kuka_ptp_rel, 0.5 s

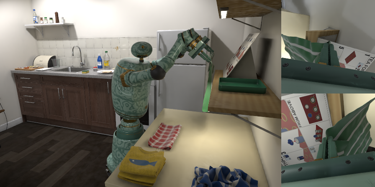R joints 118 32 -55 86 103 -125 -4, 649 -209 1239, 76 0 -65, -65 0 -76, 4. L joints 131 20 -71 75 105 -115 -1, 654 115 1266, 77 0 -64, 64 0 77, 2. Torso joints 216. Base. Camera 709 -1559 1392, -35 90 -27, 94 35 -2

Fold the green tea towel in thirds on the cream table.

R: PTP_REL {A1 -4.37, A2 1.67, A3 -0.77, A4 6.42, A5 -0.66, A6 0.34, A7 4.17}
R: GRIP(0.4)
L: PTP_REL {A1 2.93, A2 -2.47, A3 0.56, A4 -5.69, A5 3.50, A6 -2.64, A7 -1.38}
L: GRIP(0.0)
